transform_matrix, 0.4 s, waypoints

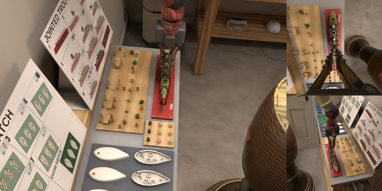R 520 -130 120, 0 2 -100, -98 -19 0, 8. Base. Camera 397 632 852, 17 -63 -76, -96 -28 2
matrix: 0.186 -0.982 -0.005 0.520 -0.982 -0.186 0.020 -0.130 -0.021 0.001 -1.000 0.120; gripper: 0.008
base: 0.000 0.000 0.000

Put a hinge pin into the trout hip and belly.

matrix: 0.186 -0.982 -0.008 0.518 -0.982 -0.186 0.005 -0.131 -0.006 0.007 -1.000 0.116; gripper: 0.000
